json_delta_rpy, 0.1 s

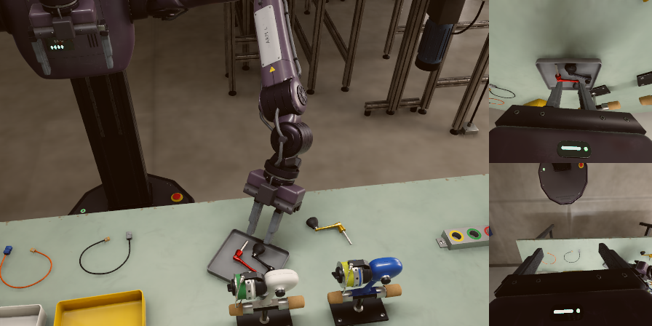R 374 44 334, 0 0 -100, 0 100 0, 110. L 653 358 66, 39 -37 -85, 71 71 1, 31. Camera 1221 213 834, -71 14 -70, 19 98 0

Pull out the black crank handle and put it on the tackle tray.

{"left": {"position": {"x": 0.3, "y": -0.3, "z": 12.3}, "grip": 0.55}}
